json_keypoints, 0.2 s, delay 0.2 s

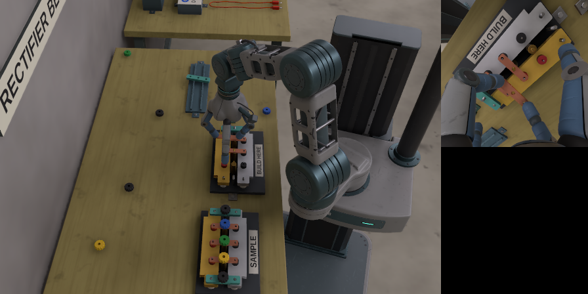R 27 -339 99, 0 -1 -100, 23 -97 1, 49, tips 0 -35 156, 98 0 156, 0 33 156, -99 0 155. Base. Camera 959 -83 1122, -64 -19 -75, -30 96 1
{"arm": {"points": [27.0, -338.1, 218.8, 18.5, -305.6, 98.6, 34.6, -372.2, 99.0], "thumb": [0.0, -35.0, 156.4], "index": [97.7, 0.0, 155.8], "middle": [0.0, 32.6, 156.2], "ring": [-98.5, 0.0, 155.5]}, "base": [0.0, 0.0, 0.000]}

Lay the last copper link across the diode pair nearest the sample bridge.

{"arm": {"points": [87.2, -299.8, 208.1, 79.4, -274.4, 88.1, 94.6, -325.9, 88.2], "thumb": [0.0, -30.2, 154.8], "index": [97.4, 0.0, 155.9], "middle": [0.0, 24.3, 153.5], "ring": [-98.4, 0.0, 155.6]}}
